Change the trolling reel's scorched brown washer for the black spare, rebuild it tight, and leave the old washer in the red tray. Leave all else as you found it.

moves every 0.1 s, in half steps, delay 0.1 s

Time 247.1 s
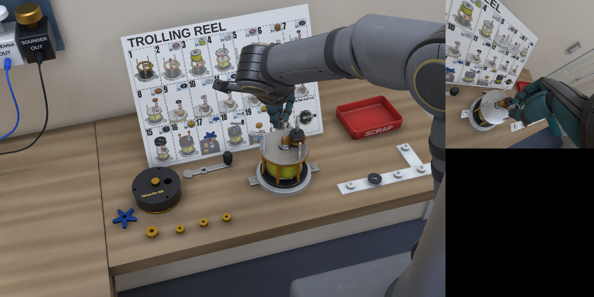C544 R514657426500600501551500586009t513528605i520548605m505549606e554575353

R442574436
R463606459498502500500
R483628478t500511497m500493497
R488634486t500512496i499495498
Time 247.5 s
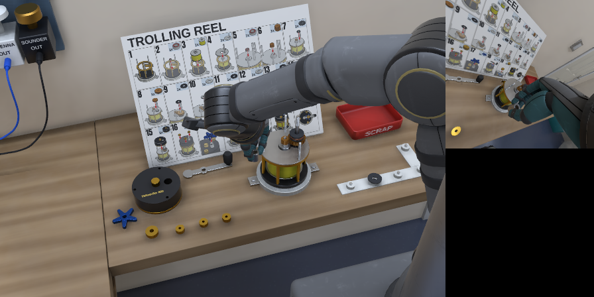C544 R504670415500600500551500586009t513527605i520548605m505549606e546579357

R492630489500500500500t500514496i499494498m499492496
R493622491t500515495
R497606494
R500586498
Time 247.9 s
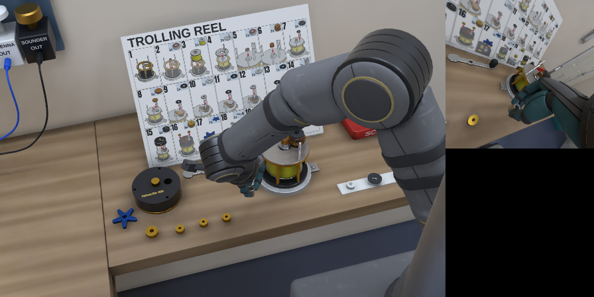C544 R503690413501600500552500586008t513528605i520548605m505549606e537585363

R502562500
R502540500
R502520500t500510497i499497499m500493497
hold
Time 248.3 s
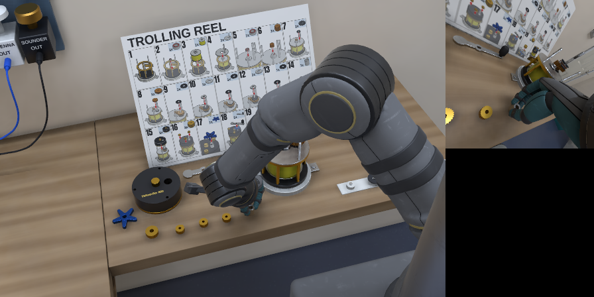C544 R502702413501600500552500586008t513528605i520548605m505549606e530591366

hold
Rt500507498i500497499m500495498
Rt500503499i500499499m500498499
Rt500499500i500501500m500501500
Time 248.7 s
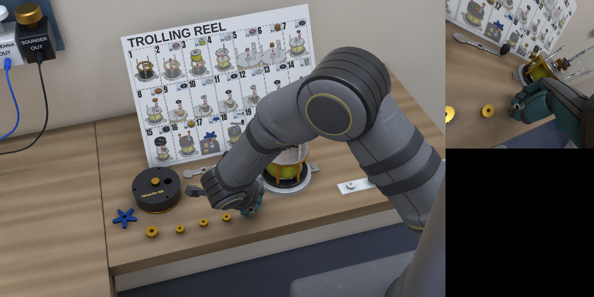C544 R503703413500600500552500586009t512527605i520548605m505549606e530592366

Rt500499500
Rt500499500i500502500m500502500
R500500502t500498500i500503500m500503500
Rt500495500i500508500m500506500
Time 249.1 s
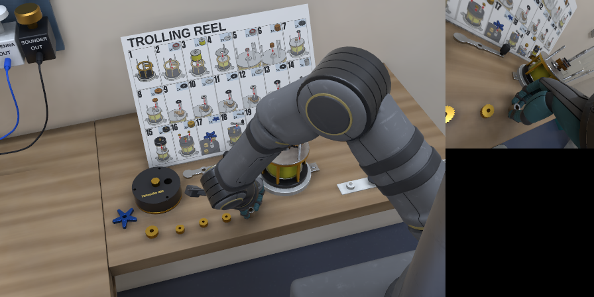C544 R502703413500600500552500586013t512525605i520550605m505552606e530592366

Rt500493500i500509500m500508500
Rt500495500m500506500
Rt500498500
Ri500501500
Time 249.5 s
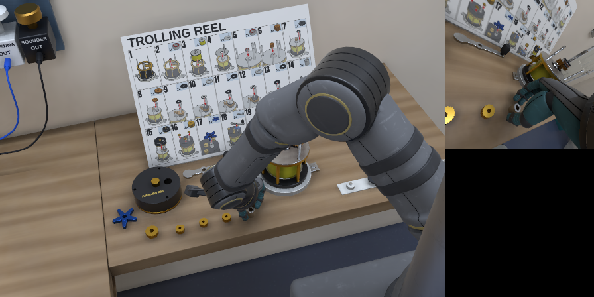C544 R502703413500600500552500586027t512520605i520559605m505559606e530592366

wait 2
R502490500
R502480500
R502464502
R502454502
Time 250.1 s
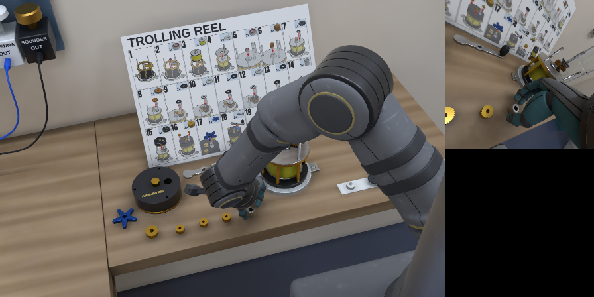C544 R502701413500600500551500586027t512520605i520559605m505559606e530591366

R502454502
R502462500
hold
R500488502
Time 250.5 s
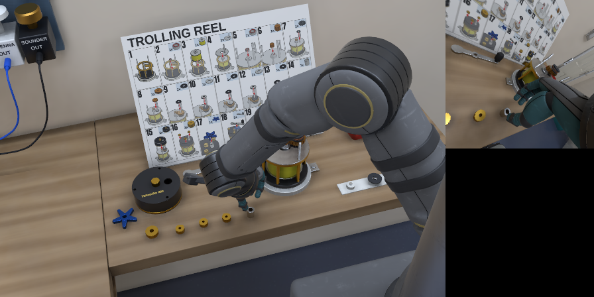C544 R503694413500600500552500586027t512520605i520559605m505559606e535587363

R500496502
R500498502
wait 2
Rt500499500i500502501m500499499
Rt500493501i499509502m500491494
Rt500482501i496519501m499481481
